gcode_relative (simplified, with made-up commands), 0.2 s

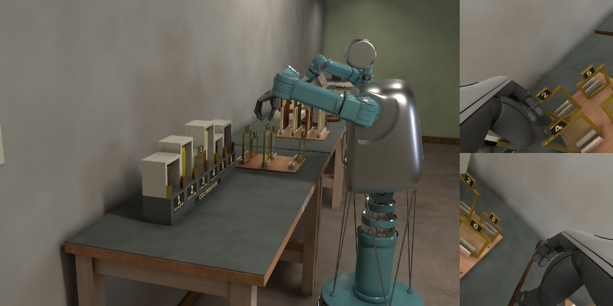R 445 -336 264, 0 0 -100, 100 -1 0, 56, tips 14 11 124, 21 82 126, 4 82 126. L 526 -36 228, 0 1 -100, -100 0 0, 20, tips 15 -30 124, 21 -64 125, 4 -65 125. Base. Camera -24 2070 612, 31 -92 -25, -94 -33 1

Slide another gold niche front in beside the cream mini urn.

T1 G91 G1 X0.0 Y0.0 Z0.0 A0.0 B0.0 C0.0 S56.1
T2 G91 G1 X-3.3 Y-6.9 Z-1.0 A0.0 B0.0 C0.0 S19.7
